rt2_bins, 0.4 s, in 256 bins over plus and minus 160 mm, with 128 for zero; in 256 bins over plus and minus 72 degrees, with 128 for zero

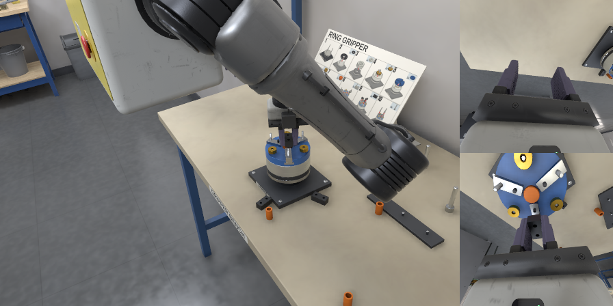R 302 -6 173, 0 0 -100, 86 -51 0, 20. L 350 358 229, 0 0 -100, -6 -100 0, 60. Base. Camera -140 -662 698, 32 75 -58, 88 -46 -11

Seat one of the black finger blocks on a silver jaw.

0 127 128 120 129 128 128 254 128 128 128 128 128 128 91 128 128 128
